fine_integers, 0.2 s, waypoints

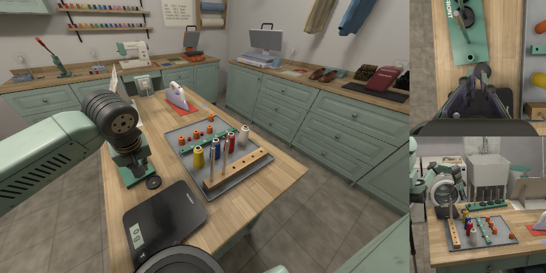R 572 43 989, 27 4 -96, 15 -99 0, 9. Base. Head -24 40. Camera 234 -34 1356, 70 -31 -64, -40 -91 0
57235,4340,98913,-30837,-2248,-4246,949,0,0,0,-4164,6967

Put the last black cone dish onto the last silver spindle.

57254,4340,98931,-30836,-2249,-4254,27,2,13,0,-4142,6964
